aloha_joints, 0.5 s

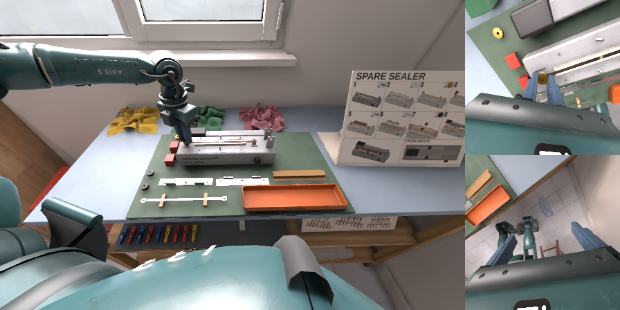R joints 143 70 -107 109 -61 115 -137, 337 -341 305, 0 1 -100, 0 -100 -1, 110. L joints 117 57 -121 103 -78 78 27, 456 298 96, 1 -1 -100, -25 -97 0, 19. Torso joints 247. Base. Head 18 45. Camera 107 25 437, 67 22 -71, 31 -95 0
[2.047, 0.991, -2.120, 1.803, -1.356, 1.366, 0.471, 0.17, 2.496, 1.218, -1.865, 1.908, -1.059, 2.001, -2.384, 1.00, 0.247, 0.000, 0.000, 0.000, 0.313, 0.784]

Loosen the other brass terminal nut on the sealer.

[2.080, 0.978, -2.167, 1.806, -1.345, 1.342, 1.568, 0.00, 2.495, 1.220, -1.866, 1.911, -1.060, 1.999, -2.383, 1.00, 0.248, 0.000, 0.000, 0.000, 0.312, 0.783]
